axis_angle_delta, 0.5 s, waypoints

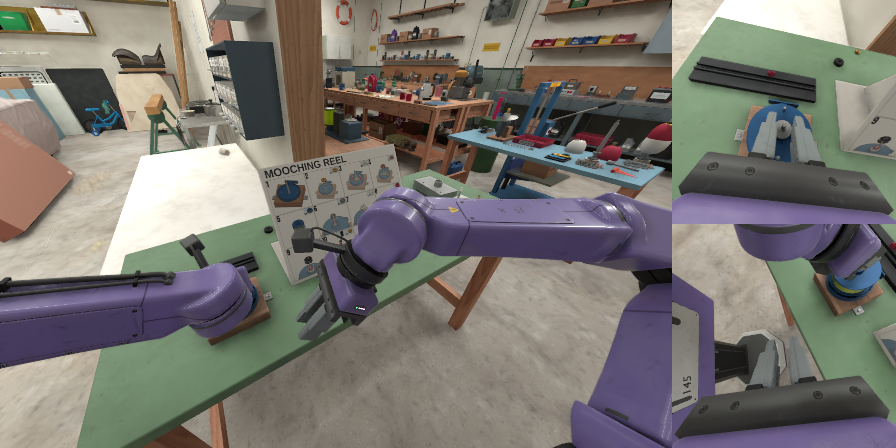R 333 -28 162, -1 58 -81, 100 1 0, 18. L 505 133 107, 73 21 -64, 28 -96 0, 23. Base. Camera 134 -22 495, 79 -20 -58, -25 -97 0

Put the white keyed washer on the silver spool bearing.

right position: 0.1 0.0 0.0; rotation: -0.65 0.75 0.04 0.1
left position: 0.1 0.1 -0.2; gripper: 3.5
base: 0.0 0.0 0.0
